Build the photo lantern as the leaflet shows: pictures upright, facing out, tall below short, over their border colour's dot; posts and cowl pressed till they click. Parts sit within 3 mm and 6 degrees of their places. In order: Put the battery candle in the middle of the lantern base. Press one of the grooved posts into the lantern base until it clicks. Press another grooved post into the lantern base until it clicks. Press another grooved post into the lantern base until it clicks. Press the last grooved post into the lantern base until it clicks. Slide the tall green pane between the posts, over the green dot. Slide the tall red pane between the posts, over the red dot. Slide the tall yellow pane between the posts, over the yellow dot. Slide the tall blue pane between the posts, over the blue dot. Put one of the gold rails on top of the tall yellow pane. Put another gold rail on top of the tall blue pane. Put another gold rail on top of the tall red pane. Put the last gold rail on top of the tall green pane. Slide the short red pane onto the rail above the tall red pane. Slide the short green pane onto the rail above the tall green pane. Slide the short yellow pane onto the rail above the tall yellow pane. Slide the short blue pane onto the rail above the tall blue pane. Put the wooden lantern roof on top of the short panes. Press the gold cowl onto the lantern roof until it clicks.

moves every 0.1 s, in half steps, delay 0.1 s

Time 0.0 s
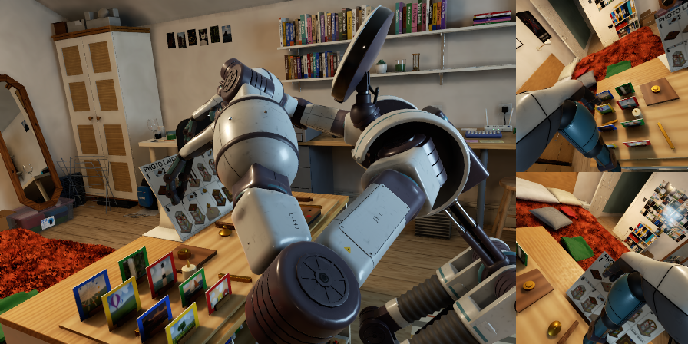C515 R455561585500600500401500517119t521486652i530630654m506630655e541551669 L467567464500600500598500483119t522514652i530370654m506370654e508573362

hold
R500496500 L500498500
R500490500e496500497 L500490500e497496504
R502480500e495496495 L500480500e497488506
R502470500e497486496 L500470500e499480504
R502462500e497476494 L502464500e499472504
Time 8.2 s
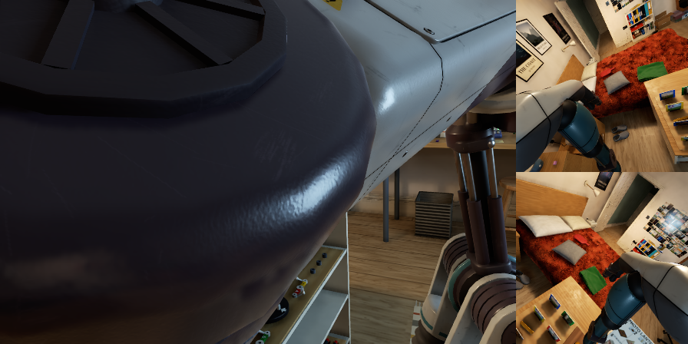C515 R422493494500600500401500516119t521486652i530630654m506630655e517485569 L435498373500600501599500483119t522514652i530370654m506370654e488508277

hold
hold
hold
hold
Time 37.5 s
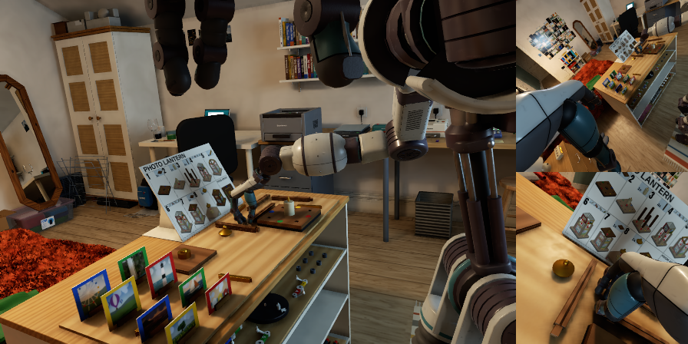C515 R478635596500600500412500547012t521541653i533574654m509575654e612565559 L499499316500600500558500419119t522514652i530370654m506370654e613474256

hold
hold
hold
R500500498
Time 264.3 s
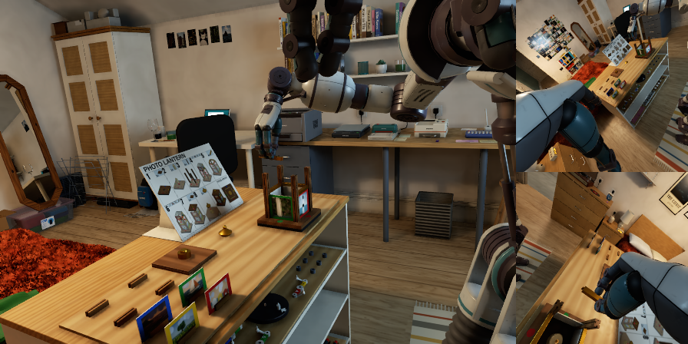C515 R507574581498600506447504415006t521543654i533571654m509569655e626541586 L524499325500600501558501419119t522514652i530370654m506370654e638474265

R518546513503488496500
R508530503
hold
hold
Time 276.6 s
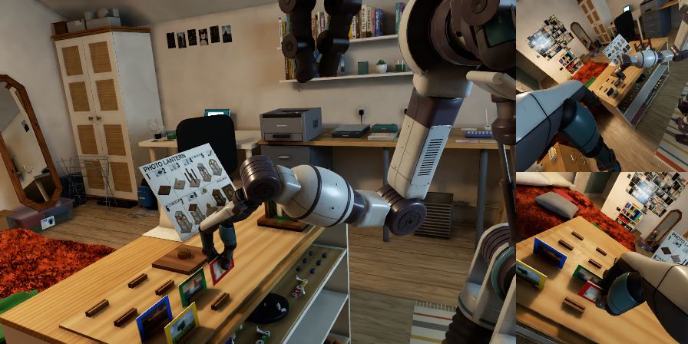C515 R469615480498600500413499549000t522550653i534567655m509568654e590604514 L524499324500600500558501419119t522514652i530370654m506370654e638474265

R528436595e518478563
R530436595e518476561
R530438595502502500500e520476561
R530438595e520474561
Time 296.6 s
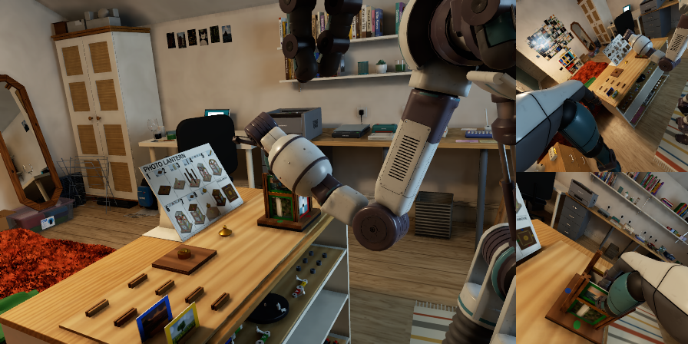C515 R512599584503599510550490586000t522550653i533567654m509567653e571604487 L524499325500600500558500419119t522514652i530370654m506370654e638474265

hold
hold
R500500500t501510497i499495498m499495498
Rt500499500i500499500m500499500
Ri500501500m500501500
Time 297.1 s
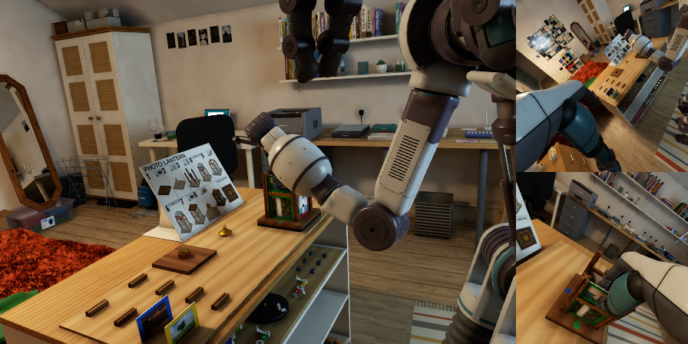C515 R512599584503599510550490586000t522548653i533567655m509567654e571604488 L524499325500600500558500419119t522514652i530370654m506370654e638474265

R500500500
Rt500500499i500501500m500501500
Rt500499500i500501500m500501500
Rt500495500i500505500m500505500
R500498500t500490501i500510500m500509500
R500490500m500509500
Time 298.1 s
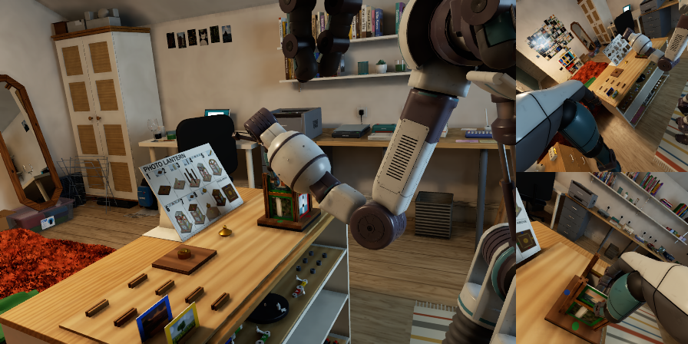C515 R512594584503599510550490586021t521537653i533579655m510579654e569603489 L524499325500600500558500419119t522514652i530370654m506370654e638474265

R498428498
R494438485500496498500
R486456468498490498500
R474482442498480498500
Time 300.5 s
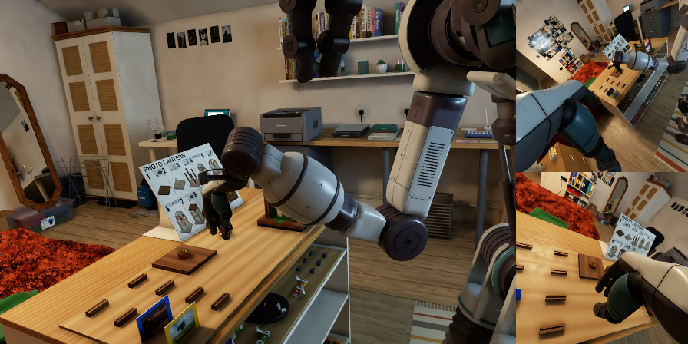C515 R468598483499600504446496584022t521537653i534579655m510580655e578607481 L524499324500600500558500419119t522514652i530370654m506370654e638474265

R452522395494468499500e476492481
R452524395496468501500e466490510
R453526397496466501500e466488514
R455528401496466499500e468490498
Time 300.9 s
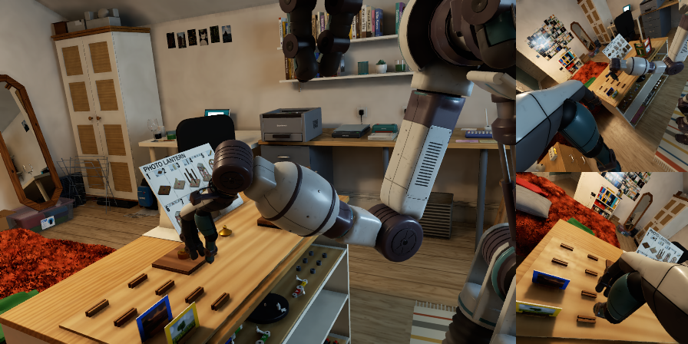C515 R459603462499600502428498570022t521537653i534579655m510580655e573605479 L524499324500600500558500419119t522514652i530370654m506370654e638474265

R455526403494468499500e470488484
R463534418496474501500e468488510
R472538440496482501500e474490525
R484538468498490502500
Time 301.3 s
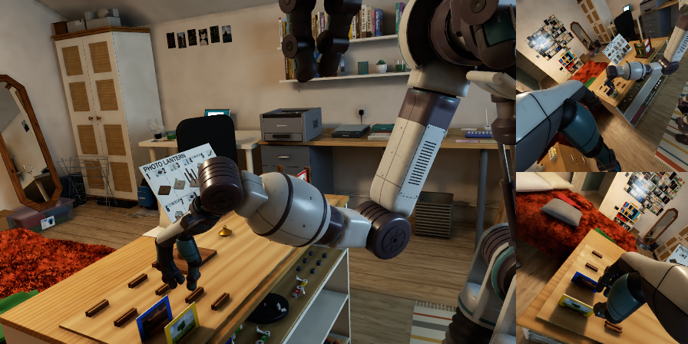C515 R450609442500600500415499552022t521537653i534579655m510580655e566602479 L524499325500600500558500419119t522514652i530370654m506370654e638474265

R492530487
R498518500498498502500
R500506502
hold
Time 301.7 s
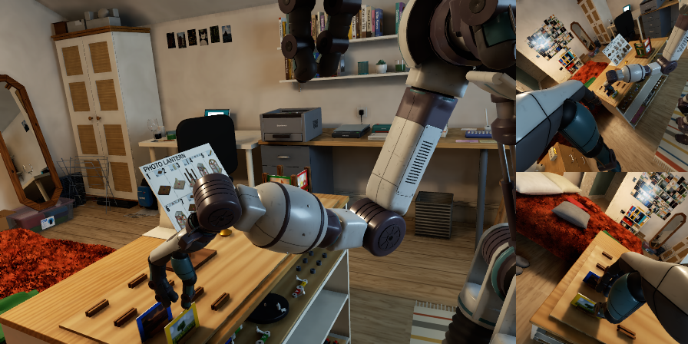C515 R448615438499600500412499548022t521537653i534579655m510580655e565602481 L524499325500600500558500419119t522514652i530370654m506370654e638474265

hold
hold
R500508500
R500518500
R500536502e501500524
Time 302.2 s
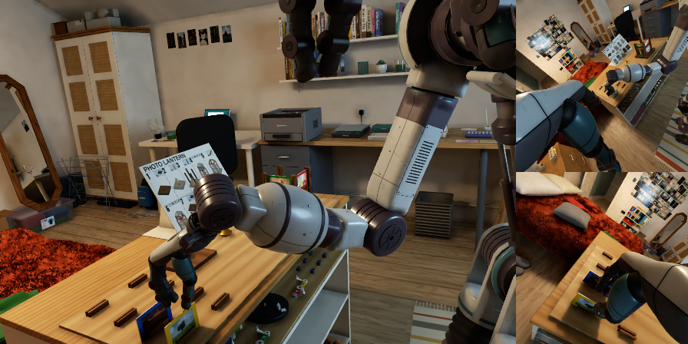C515 R448616438499600499412499548022t521537653i534579655m510580655e565602481 L524499325500600500558500419119t522514652i530370654m506370654e638474265

R500546502e494496546
R499554504e489492553
R500552502e490492545
R500540502e494496529
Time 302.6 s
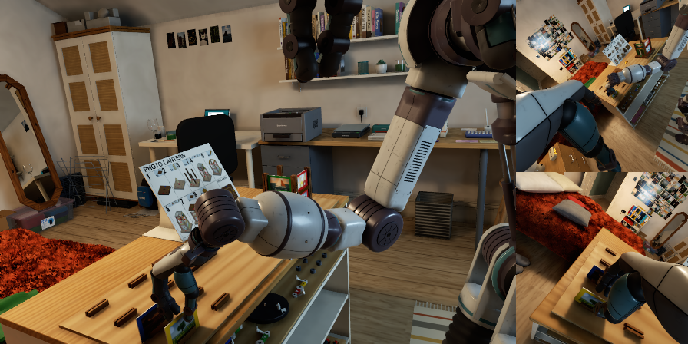C515 R448624438499600500412499548022t521537653i534579655m510580655e565602488 L524499325500600500558501419119t522514652i530370654m506370654e638474265

R500526500e500500512
hold
hold
hold
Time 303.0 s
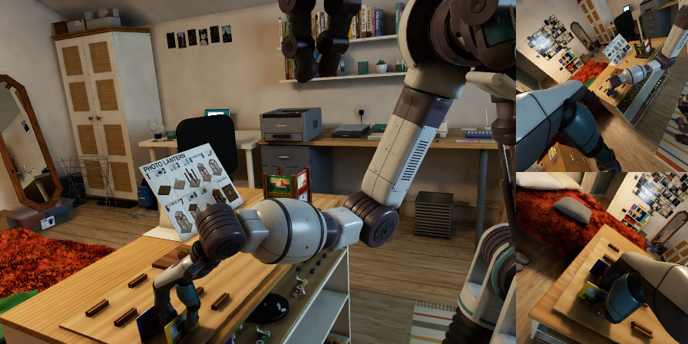C515 R448630438499600499412499548022t521537653i534579655m510580655e564601492 L524499325500600500558500419119t522514652i530370654m506370654e638474265

hold
hold
Rt500504500i500496500m500496500
Rt500505500i500494500m500494500
Rt500505500i500494500m500494500
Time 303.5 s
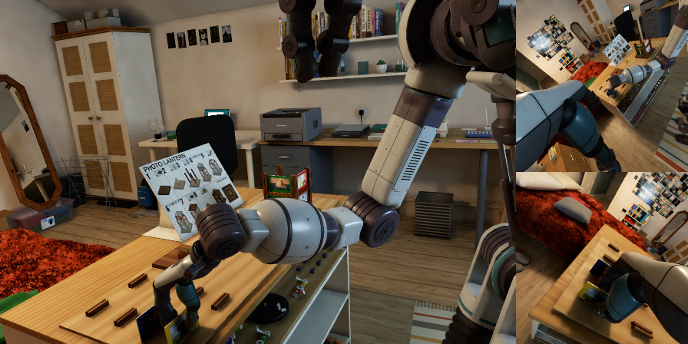C515 R448630438499600499412499548018t522539653i534577655m510577655e564601492 L524499325500600500558500419119t522514652i530370654m506370654e638474265

Rt500505500i500494500m500494500
Rt500504500i500494500m500494500
Rt500505500i500494500m500494500
Rt500505500i500494500m499494500
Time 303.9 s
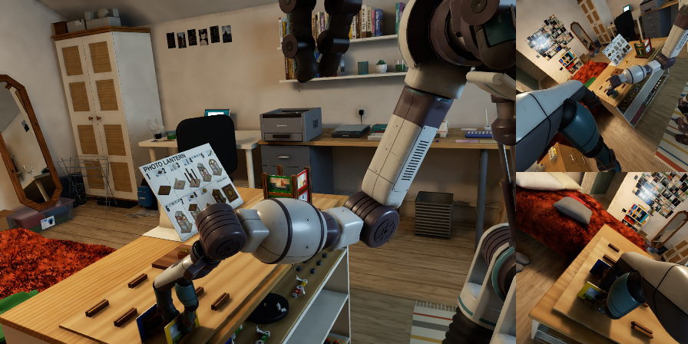C515 R448630438499600499412499548004t522545653i534569655m510569655e564601492 L524499325500600500558500419119t522514652i530370654m506370654e638474265

Rt500501500i499497500m499499500
R500498500t500506498i499497498m499497498
R500494500t501515494i498494496m499494495
R500484500t503523491i498490495m499490494
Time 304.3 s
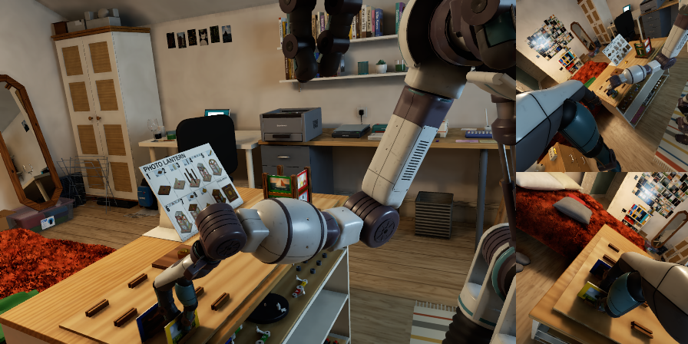C515 R448630438499600499412499548000t521547653i534566655m509566654e564601492 L524499325500600500558500419119t522514652i530370654m506370654e638474265

R500472500
R500466500t502520492
R500470500500500498500i497490496
R500480500
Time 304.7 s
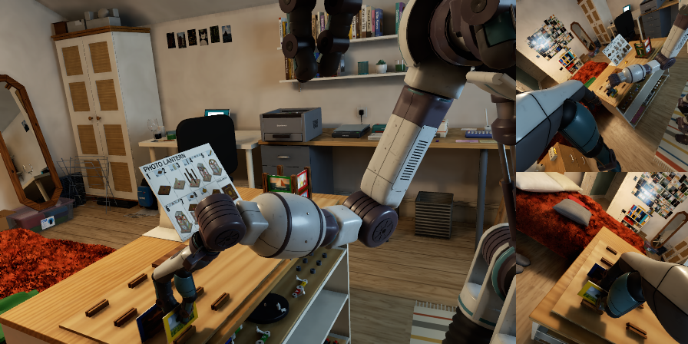C515 R448624438499600499412499548000t521549652i534566654m508566654e563601492 L524499325500600500558500419119t522514652i530370654m506370654e638474265

hold
hold
hold
R500498502
hold
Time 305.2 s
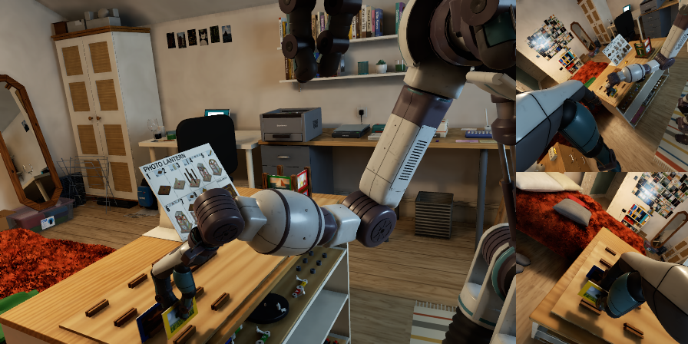C515 R448623438500600499412500548000t521549652i533566654m508566654e562601491 L524499325500600500558500419119t522514652i530370654m506370654e638474265

R503492508500498500500
R508486515500494500500
R516470532500490502500
R524454550500484502500e511492570
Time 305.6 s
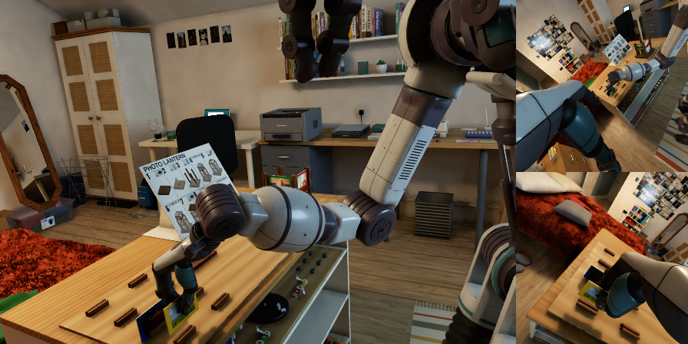C515 R449621440499600499411500546000t521549652i533566654m508566654e563601493 L524499325500600500558501419119t522514652i530370654m506370654e638474265

R531438569500480502500e508482602
R534428579500476500500e512476609
R537426582500476500500e519476601
R537422582500474500500
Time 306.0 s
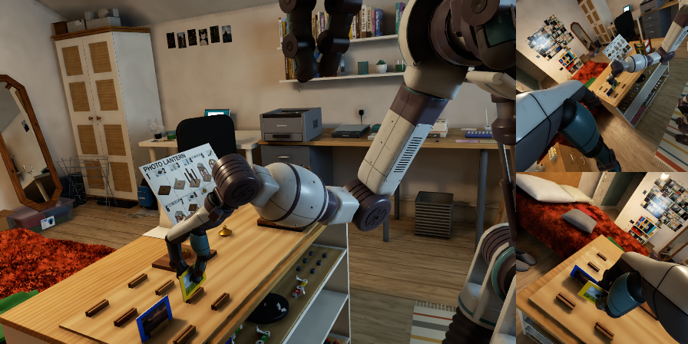C515 R456608454498600500405498532000t521549652i533566654m508566654e565598510 L524499325500600501558501419119t522514652i530370654m506370654e638474265

R539424582500474500500
R537422582500474500500
R537424582500476500500
R537424584500476500500
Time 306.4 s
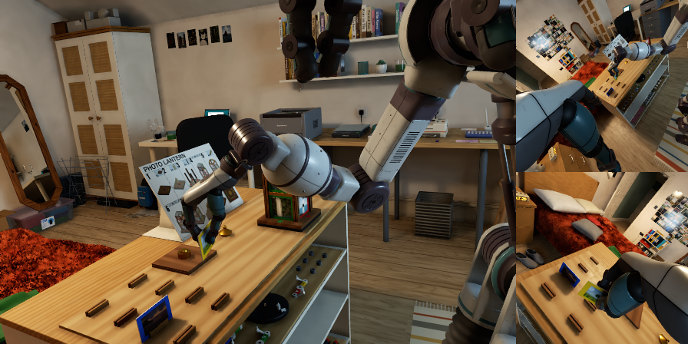C515 R463593470496600500401496515000t521549652i533566654m508566654e571593529 L524499325500600501558501419119t522514652i530370654m506370654e638474265

R537428584500474500500
R537432584500474500500e537448596
R541448588500474500500
R543464597500474500500
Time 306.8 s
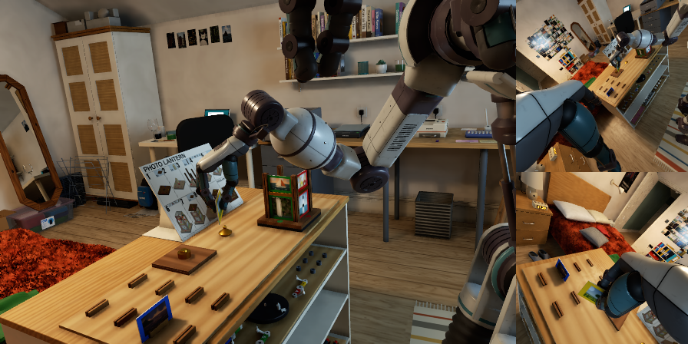C515 R471578487495600500400495497000t521549652i533566654m508566654e577584547 L524499325500600501558501419119t522514652i530370654m506370654e638474265

R547484603498474500500
R548492605498474500500
R550500608500474500500
R550502610500476502500e613426572
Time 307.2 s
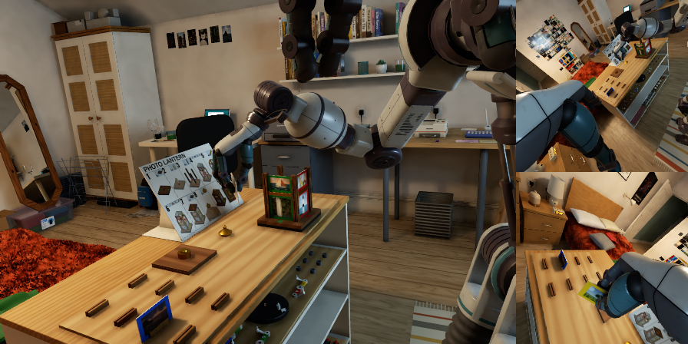C515 R480575507494600499402494479000t521549652i533566654m508566654e595572566 L524499325500600501558501419119t522514652i530370654m506370654e638474265

R550502610500476502500e611426559
R550502608500476500500e602426548
R548498607500474500500e594428539
R548500607500474500500e583442525
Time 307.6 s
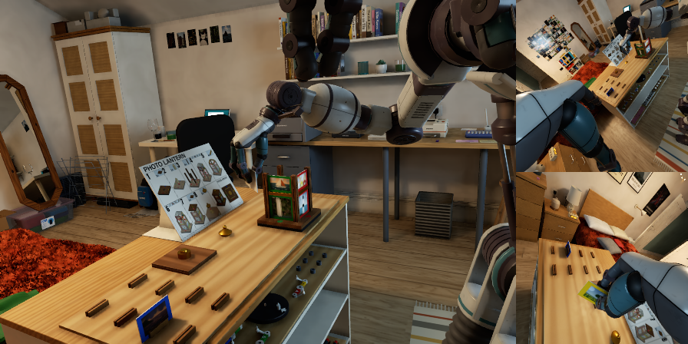C515 R491575529493600499408493462000t521549652i533566654m508566654e617557579 L524499325499600501558501419119t522514652i530370654m506370654e638474265

R548502607500476500500e573460512
R548502607500476500500e561478500
R548502607500474500500
R550502608500474500500t501519493i498489496
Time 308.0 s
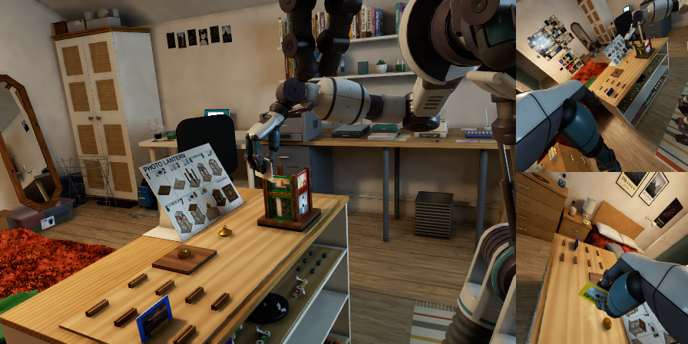C515 R500575550491600497416491446000t521549652i533566654m508566654e632548581 L524499325500600501558501419119t522514652i530370654m506370654e638474265

R548502607502476500500
R548502607502476500500
R548502607502474498500
R550502608500474498500
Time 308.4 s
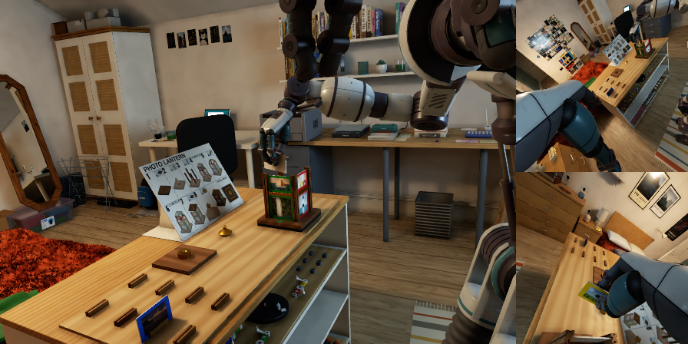C515 R510575572490599496427490432000t521549653i534565654m508566654e639547580 L524499325500600501558501419119t522514652i530370654m506370654e638474265

R550504608500474498500
R550504606502476498500
R547504603502476498500
R543508597502478498500e491456525
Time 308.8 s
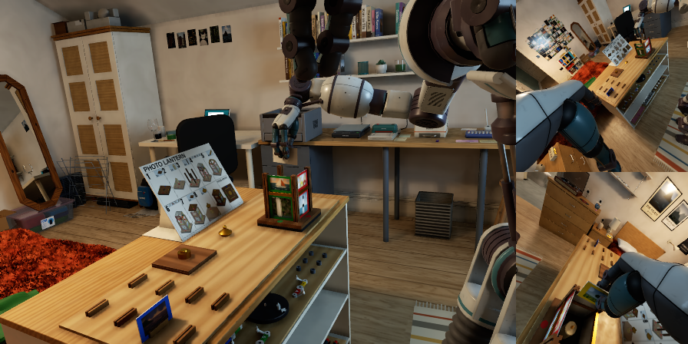C515 R520575594489599495440489420000t521549653i534565654m508566654e639545581 L524499325500600500558501419119t522514652i530370654m506370654e638474265

R534514575502482498500e493456523
R525520552502488498500e494472515
R515522526
R507520511
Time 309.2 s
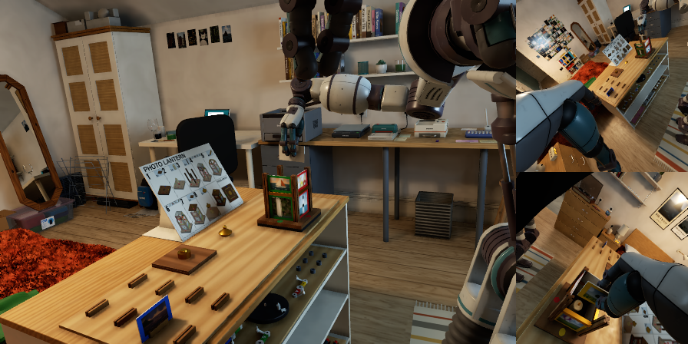C515 R526578608489599494450489414000t521549653i534565654m508566654e638539585 L524499325500600500558501419119t522514652i530370654m506370654e638474265

R500510502
hold
hold
R500502498500498498500
